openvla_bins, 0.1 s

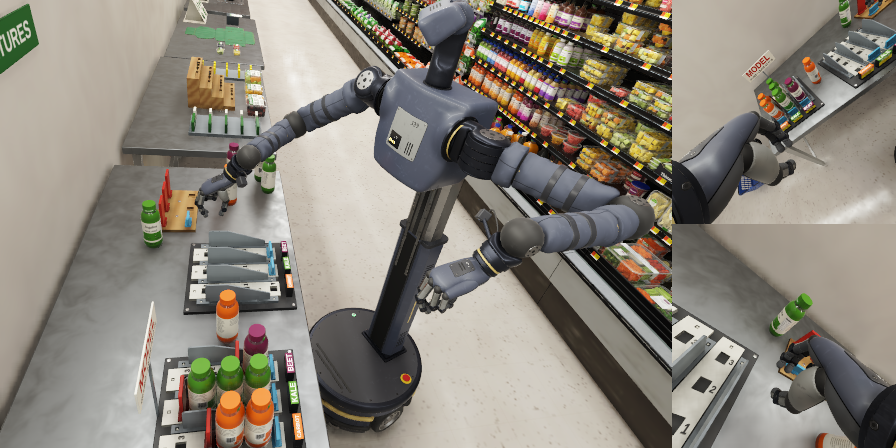R -389 -38 1321, -15 80 59, -97 -2 -22, 31, tips 15 24 124, 24 70 126, 6 70 125, -10 40 66, -22 39 59. L 203 167 856, -15 79 59, 98 2 21, 18, tips 15 -30 124, 24 -64 125, 6 -63 125, -10 -41 66, -21 -39 59. Base. Camera 921, 16 -79 -59

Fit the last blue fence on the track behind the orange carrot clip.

112 124 136 128 127 127 82 128 128 128 128 128 128 128 128 128 128 128 128 128 128 128 128 128 128 128 128 128 49 128 128 128 128 128 128 128 128 128 128 128 128 128 128 128 128 128 128
